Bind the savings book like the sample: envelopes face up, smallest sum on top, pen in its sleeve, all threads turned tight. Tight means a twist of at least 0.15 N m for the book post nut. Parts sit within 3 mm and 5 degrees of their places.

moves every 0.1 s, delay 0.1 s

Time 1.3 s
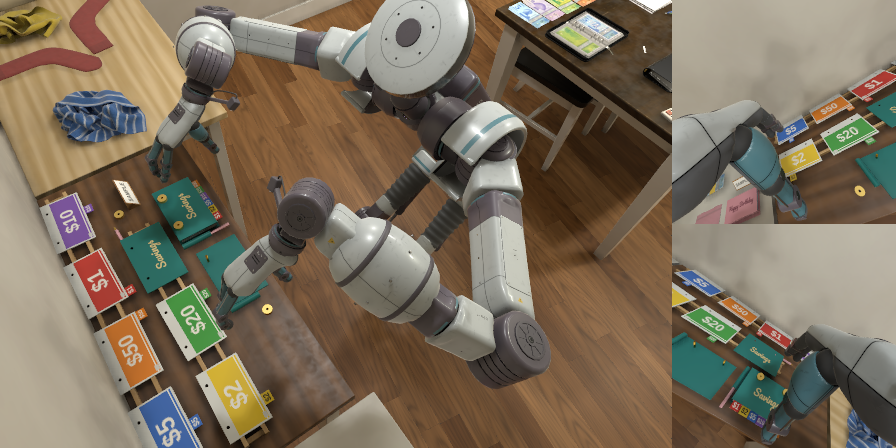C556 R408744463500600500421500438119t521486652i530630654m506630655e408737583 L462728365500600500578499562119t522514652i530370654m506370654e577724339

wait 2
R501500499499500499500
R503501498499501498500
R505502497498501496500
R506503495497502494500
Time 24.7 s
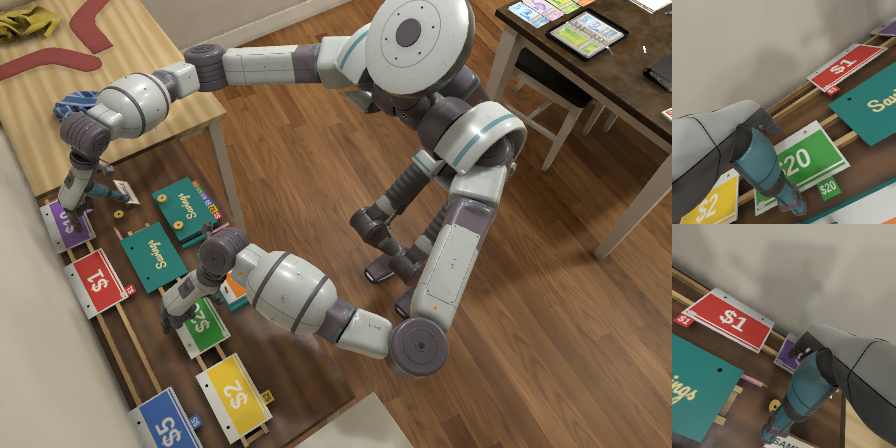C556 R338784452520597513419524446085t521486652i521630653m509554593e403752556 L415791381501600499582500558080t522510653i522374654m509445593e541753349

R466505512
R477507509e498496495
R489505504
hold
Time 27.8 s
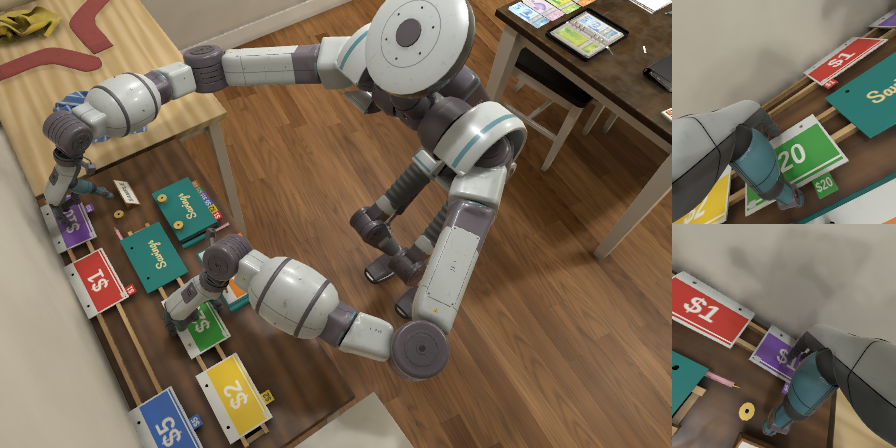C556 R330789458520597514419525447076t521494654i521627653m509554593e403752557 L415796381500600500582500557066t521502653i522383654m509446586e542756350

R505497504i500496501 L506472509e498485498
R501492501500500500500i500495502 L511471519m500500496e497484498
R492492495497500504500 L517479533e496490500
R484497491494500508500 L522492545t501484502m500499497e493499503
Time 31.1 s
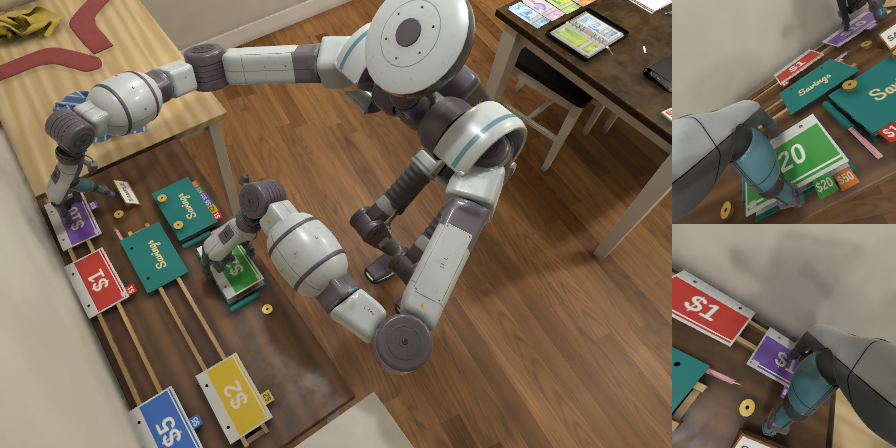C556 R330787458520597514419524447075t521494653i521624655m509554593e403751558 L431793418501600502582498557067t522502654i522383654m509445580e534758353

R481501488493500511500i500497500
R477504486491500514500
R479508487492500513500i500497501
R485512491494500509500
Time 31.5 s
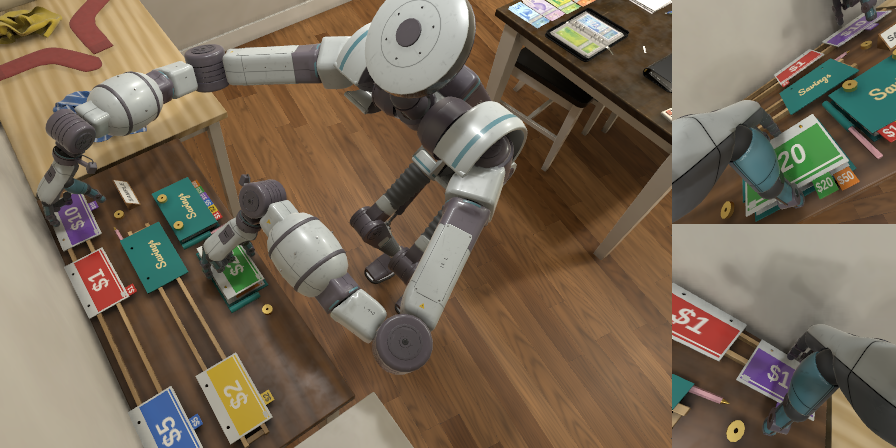C556 R322787453506600504417507445074t522494653i521623654m509554593e404755558 L431793418501600502582498557067t522502654i522383654m509445580e534758353

R491513495496500506500
hold
hold
hold
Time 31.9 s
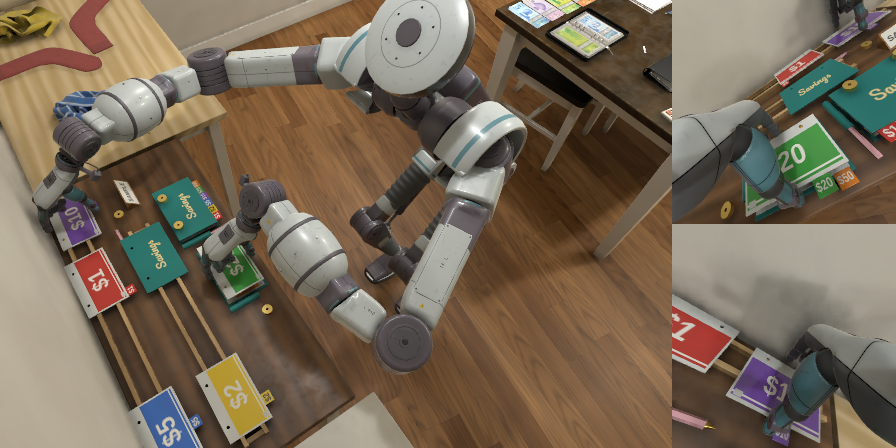C556 R319791451499600499416499445072t522494653i521620655m509554593e405757559 L431793418501600502582498557067t522502654i522383654m509445580e534758353

R499506500500499500500i500504500 L500504499t500488501i501513502m500499499
R499511500 L499508499t500496501i500504501m500500499
R498515500500499499500i500505499 L499509499t500501500i500499500m500501500
R498513500 L499507500m500501501
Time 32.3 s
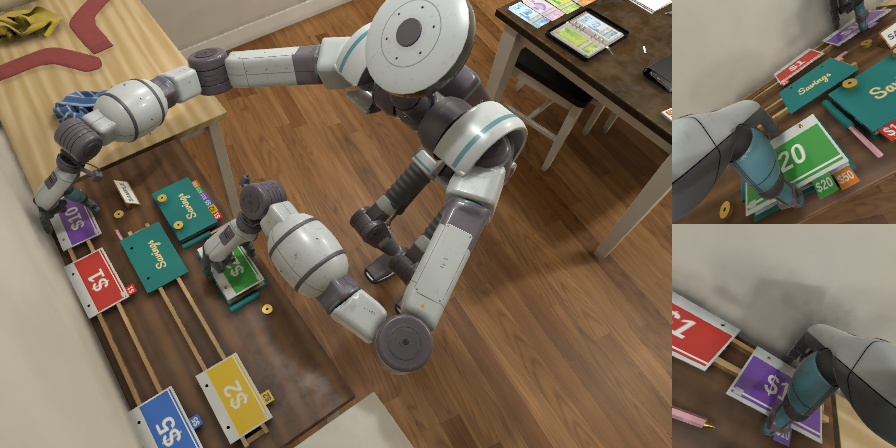C556 R319793451499600499417498444073t522494653i521620655m509554593e405758560 L431795418501600502582498557069t521503654i522383655m509444579e535759353

R498509500i500506498 L499504500i500499500
Lt500501500
Ri500507498 L499501499t500503500i500498500
Ri500508498 Lt500507499i500495500m500500504
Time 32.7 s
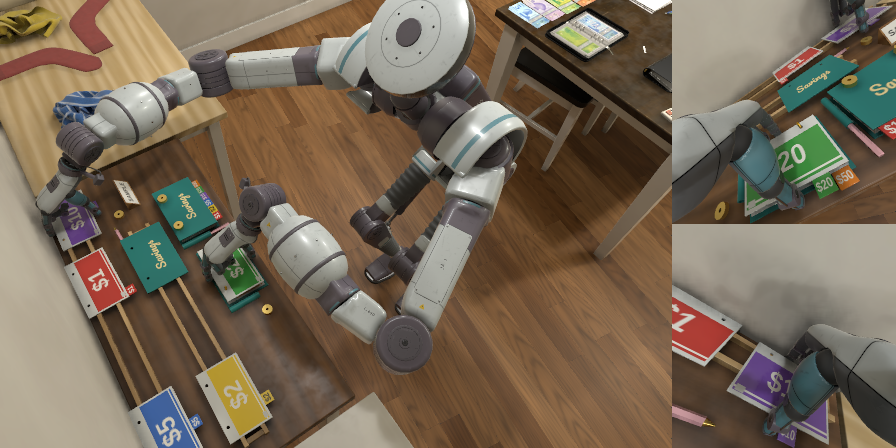C556 R319796451499600499417499444072t521494653i521619655m509554593e405759560 L431796418501600502582498557071t521505653i522381654m509445580e535760354

Ri500508498 Lt500508498i500490498m500500507
Ri500509498 L500499500m500501509
L500490500m500500507e499492498
Ri500510497e499496499 L500479499t500502500m500500506e498487497
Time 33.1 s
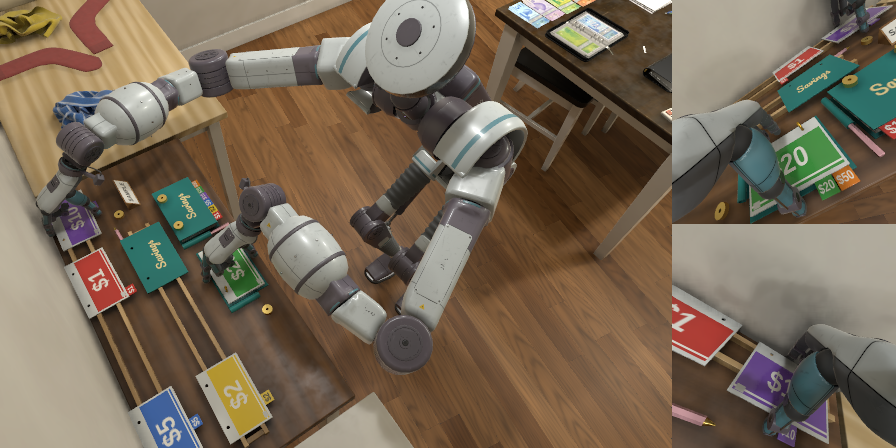C556 R319796451499600499417499444073t521494653i522620656m509554593e405759560 L431796418501600502582498557083t521513652i521371653m509446588e535759353

L498469492e499481496
Rt500503500i500503499m500500499 L497467483500500501500e504481494
Rt500508502i500496501m500500497 L493477466499500502500e515487490
Rt500514502i500491501m500499496 L490491452498499502500e522492488
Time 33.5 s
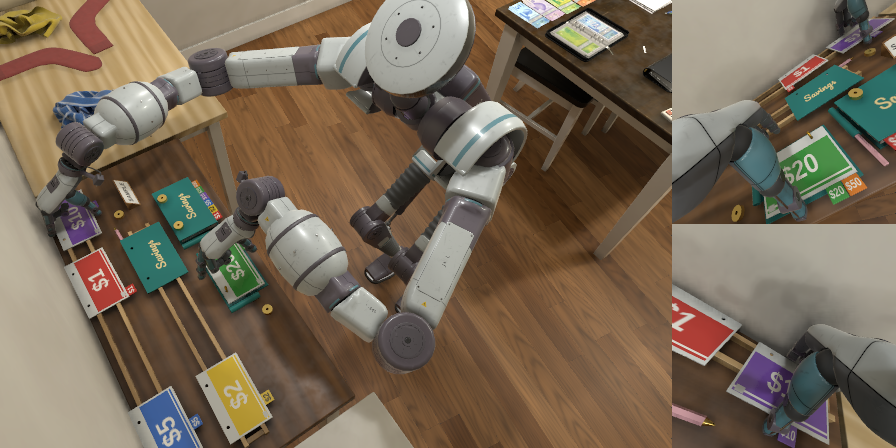C556 R319796451500600499417499444072t522494653i522619656m509554592e405758560 L431784414500600501582499557086t521514652i521371652m509446592e537752351

Rm500500496 L488500443498499502500
Ri500490502m500500496 L488500443
Rt500510501i500492501m500500496 L489500444498500503500
Rt500506501i500495501m500500496 L489500444498500503500e523497491
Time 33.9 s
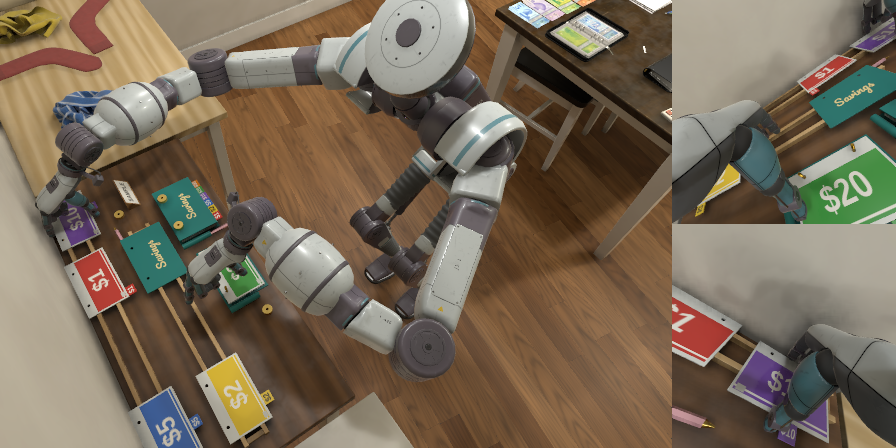C556 R318796451499600499417499444068t521497654i521618656m509554587e405758560 L426783392499600499582502558085t521514652i521370652m509446592e547751347

Rm500500496 L489501443498500503500e521497492
Rm500500496 L488500443498499503500e517497494
Rt500511502i500495501m500500496 L488501444498499503500e515499495
Rt500512502i500494501 L488500443498499503500
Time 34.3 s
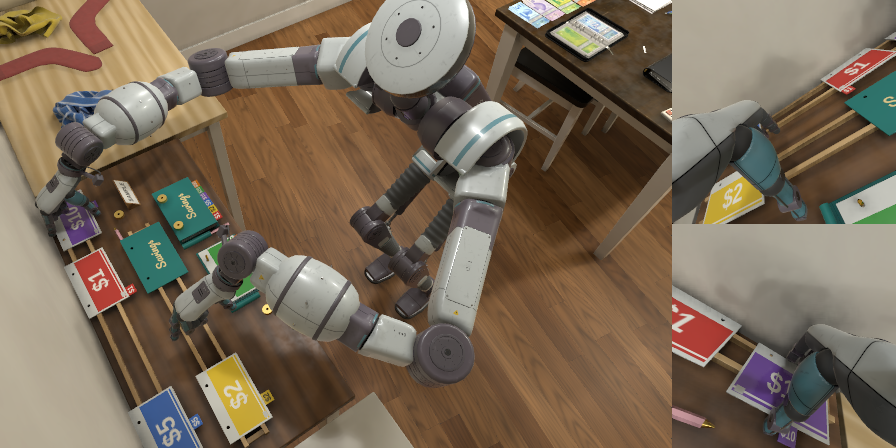C556 R318796451499600499417499444070t521495654i522617656m509554582e405758560 L423784369495600496581506558085t521514652i521370652m509446592e554750344

Rt500513502m500501498 L489500443498500503500
Rt500514502i500493501m500502498 L488500444497500503500
L488501444497499503500e505498498
Rt501514502 L488502445498499503500e502498499
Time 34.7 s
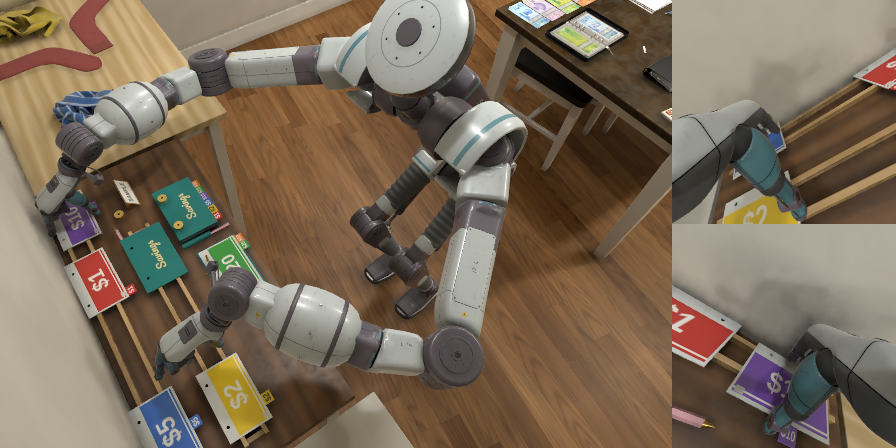C556 R318796451499600499417499444071t521495654i521616656m509556579e405758560 L418783346492599494581510558085t521514652i521370652m509446592e556750344

L489504448498500503500e502499499
L491508455
L493513468
L495515481499499501500
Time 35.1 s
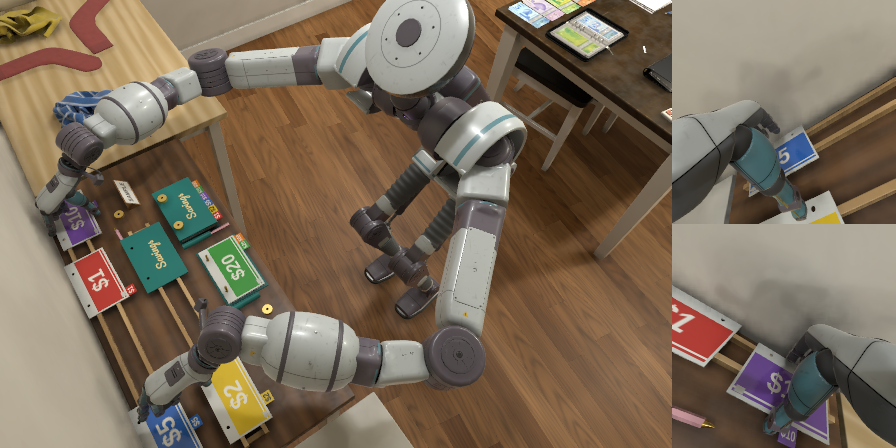C556 R318796451499600499417499444071t521495654i521616656m509556578e405758560 L415785326490599492581513558085t521514652i521370652m509446592e556750344

L497512493
hold
hold
hold
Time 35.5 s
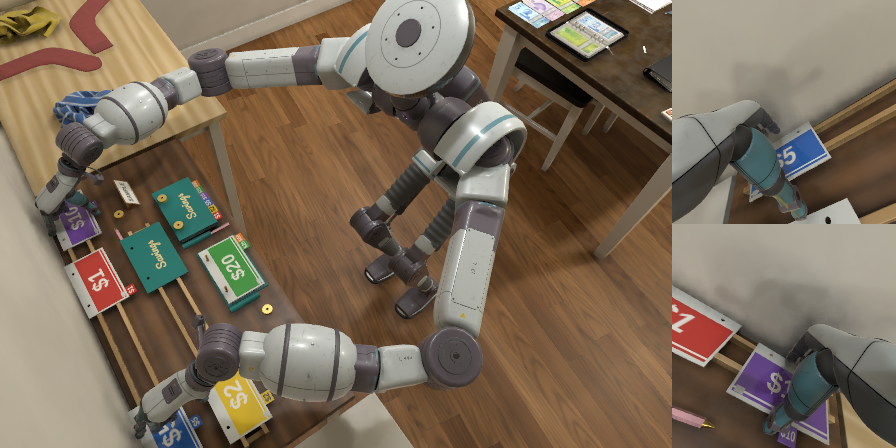C556 R318796451499600499417499444071t521495654i521616656m509556578e405758560 L414789323489599491580514559085t521514652i521370652m509446592e556752344

hold
hold
R500502500t500515502i500492501 L503500500503500495500t500497501i500507502
R500503500t500516502i500491501 L506500500506501490500t500495501
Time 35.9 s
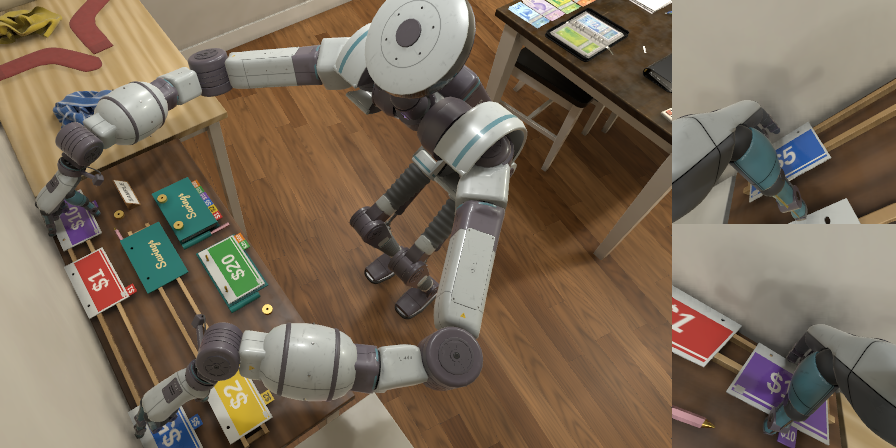C556 R318796451499600499417499444071t521495654i521616656m509556578e405758560 L415789323491599492580512559084t521513652i522372653m509446592e555751344

L507500501508501488500t500496501
L507501502508501489500t500496501
L504500501505500493500t500497501i500503501
R500501500 Lt500497500i500501500
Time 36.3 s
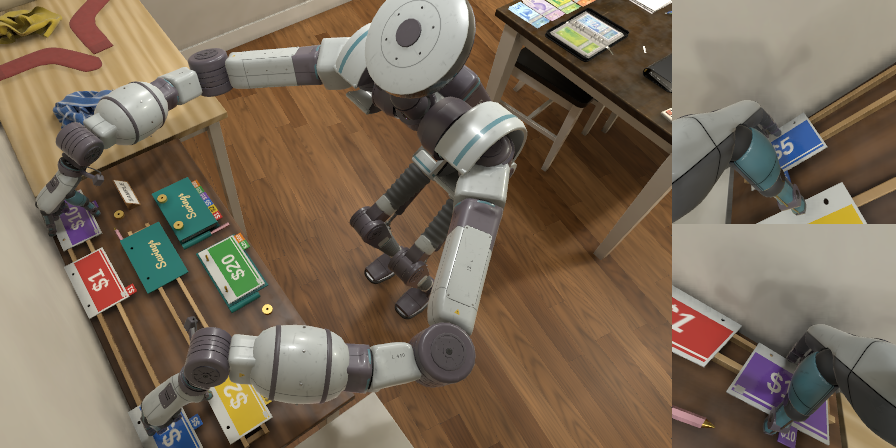C556 R318796451499600499417498444071t521495654i521616656m509556578e405759560 L418789324504600503581495558076t521508653i522378655m509446592e551748345

R500493501
R502483500
R511472498 L500500500
R524469494
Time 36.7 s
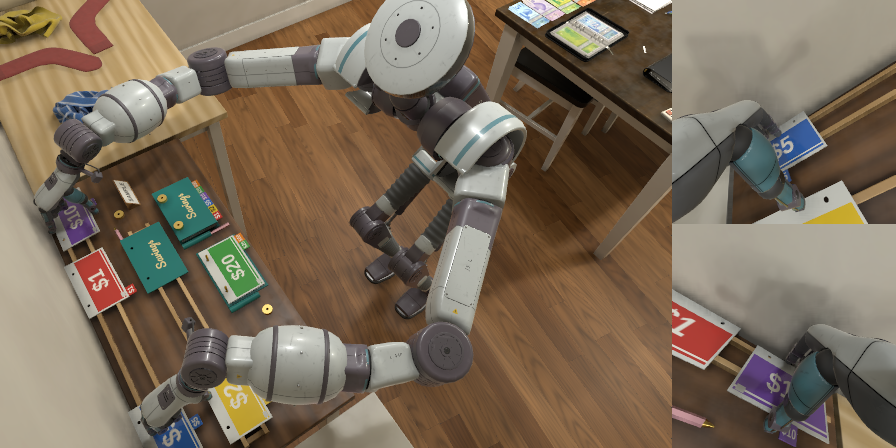C556 R320790451499600499417499444053t521507655i522605658m509556578e405757560 L418789324505600503581494558073t521506653i522378654m509446592e550748345

R540479488i500501499e501493510
R552492483t500502500i500502499
R558500480t500488497i500519496m500498515
R559501480501499499500t500490498i499517496
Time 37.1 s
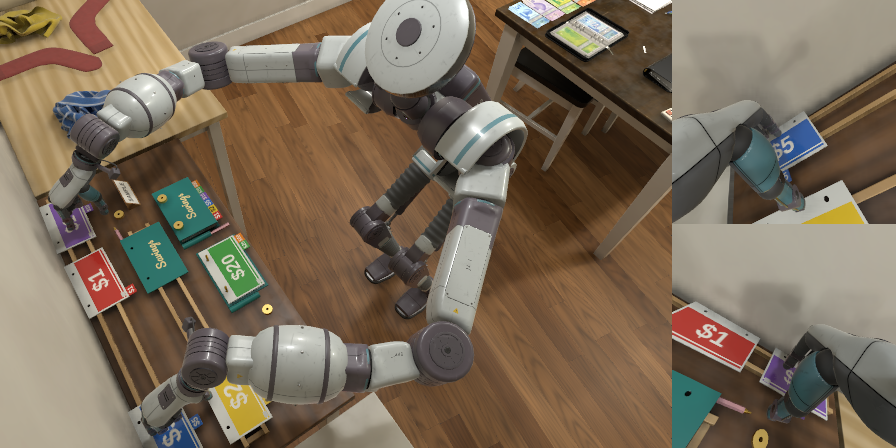C556 R339785446499600499417498444050t521509655i522603658m509555582e405756564 L418789324505600503581494558073t521506653i522378654m509446592e551748345

R559500479t500493498i500511496e501503501
R559500479t500501500i500508498m500501502e500502498
R554500481t500499500i500509498m500501500
R534500488t500501500i500505499
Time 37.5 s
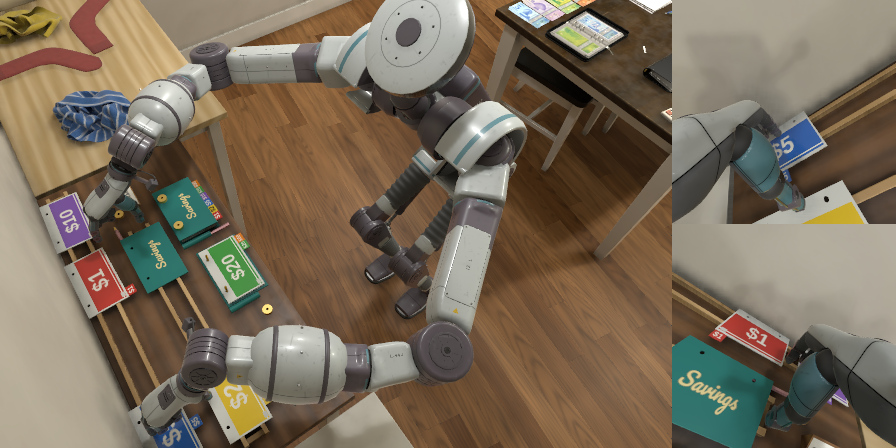C556 R362785438499600500418499443064t521502654i521620655m509554592e406757564 L418789324505600503581494558073t521506653i522378654m509446592e551748345

Ri500498499
R499501500500500499500
Ri500497500
Ri500499500
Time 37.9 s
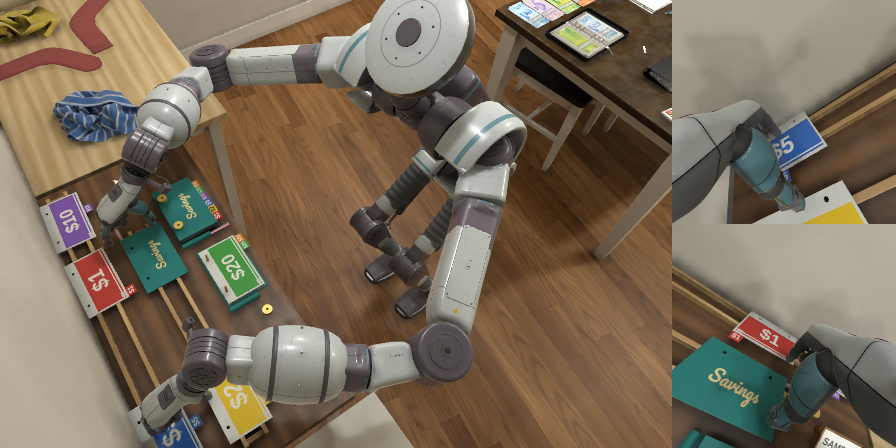C556 R365785437499600500418499443062t521503654i522617655m509555593e406758563 L418789324505600503581494558073t521506653i522378654m509446592e551748345

R499500500t500504500i500496501
R491499504501500499500t500501500i500498500 L500503501
R480498510502500497500t500495500i500503500 L500507501
R465496517504500494500t500489500i500507500 L500510501
